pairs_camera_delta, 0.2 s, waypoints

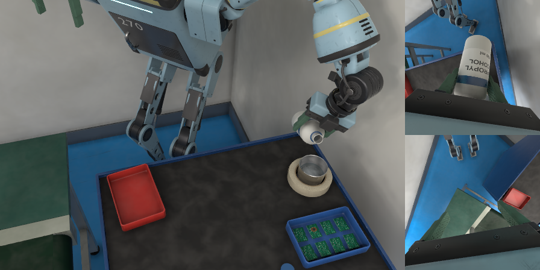R -339 -285 902, 0 68 74, 87 37 -33, 110. L 280 -10 1007, -33 48 82, 91 41 13, 59. Camera 1699, 0 -68 -74

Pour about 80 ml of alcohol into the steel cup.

R: position x=+0 y=+0 z=+0 rotation rx=-0.1 ry=+0.0 rz=+0.0 | L: position x=-10 y=-6 z=-22 rotation rx=-8.5 ry=+1.3 rz=+1.5 grip=-13
